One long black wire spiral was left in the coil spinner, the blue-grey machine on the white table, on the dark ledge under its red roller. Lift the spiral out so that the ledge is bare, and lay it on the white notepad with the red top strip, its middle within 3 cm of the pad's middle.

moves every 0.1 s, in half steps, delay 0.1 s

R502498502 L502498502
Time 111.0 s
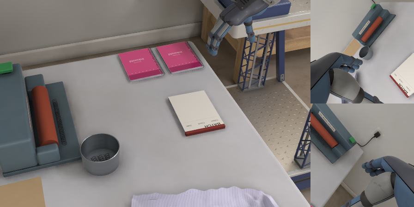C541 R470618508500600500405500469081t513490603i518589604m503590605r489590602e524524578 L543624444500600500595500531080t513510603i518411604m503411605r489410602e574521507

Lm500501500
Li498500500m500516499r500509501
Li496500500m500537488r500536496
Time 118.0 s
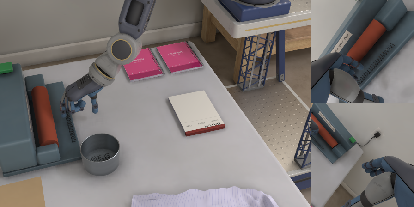C541 R470618508500600500405500469081t513490603i518589604m503590605r489590602e524524578 L453677445491600497595509531039t513496605i513427605m505463563r491466556e517566483

L496496500t500487500i500512500
L496496500500500498500t500488500i500512500
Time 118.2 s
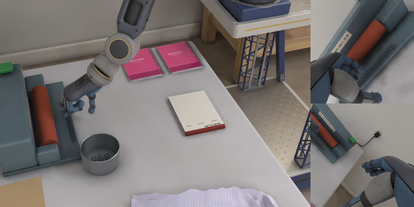C541 R470618508500600500405500469081t513490603i518589604m503590605r489590602e524524578 L452677445492600497595508531027t513489605i513434605m505463563r491466556e517566483

L496498498t500490500i500505500
L494496497500500498500t500501500
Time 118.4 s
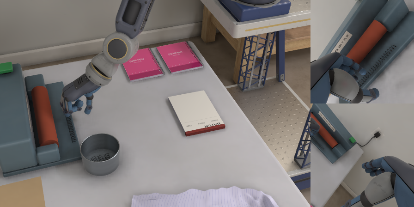C541 R470618508500600500405500469081t513490603i518589604m503590605r489590602e524524578 L452677445493600497595508531018t513482605i513440605m505464563r491466556e518566482

L494496499t501494498i501510498m500500499r500500499
L494496499500500498500t500498500i500502500m501500500
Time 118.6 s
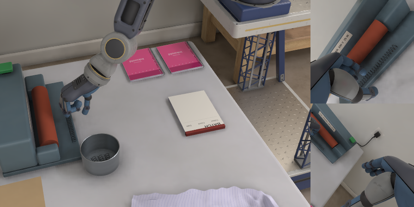C541 R470618508500600500405500469081t513490603i518589604m503590605r489590602e524524578 L451676445493600498595507531018t513483605i513440605m505464563r491466556e518567482

L496498500t501489498i501509498m500500499r500500499
L496496500502500498500t499500501i499497501m500500501e512506485
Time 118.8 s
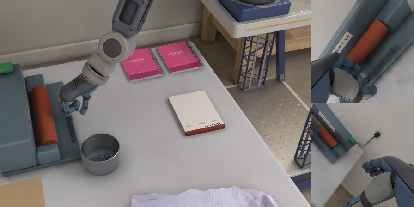C541 R470618508500600500405500469081t513490603i518589604m503590605r489590602e524524578 L450676444494600498595506531011t513478604i514445605m505464562r491466555e518567481

L496496500e516506482
L494496499500500498500r500500501e512508485
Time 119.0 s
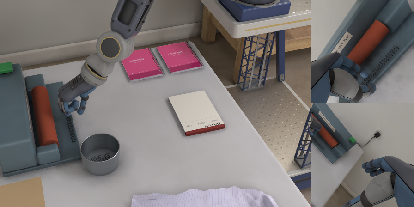C541 R470618508500600500405500469081t513490603i518589604m503590605r489590602e524524578 L450676444495600499595505531011t513478604i513444605m505464563r491466555e520568479

L494496499e509508487
L494496499500500498500
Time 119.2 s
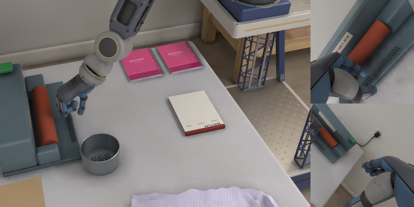C541 R470618508500600500405500469081t513490603i518589604m503590605r489590602e524524578 L449676444496600498595505531013t513479605i513442606m505464563r491466555e521568478

L496496500m500500499
L496498500500500498500
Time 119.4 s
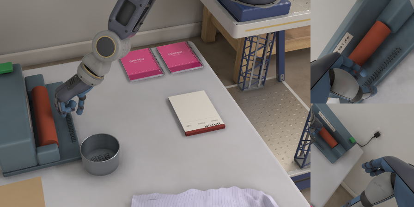C541 R470618508500600500405500469081t513490603i518589604m503590605r489590602e524524578 L448676444496600499595504531014t512479605i513442606m505464563r491466556e522569476

L496498500
L496498500502500498500
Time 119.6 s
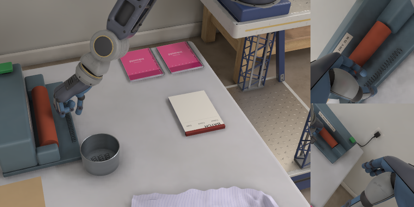C541 R470618508500600500405500469081t513490603i518589604m503590605r489590602e524524578 L448676444497600499595503531014t512480605i513442606m505464562r491466556e523570475

L494498501e545532452
L496494496e540532460
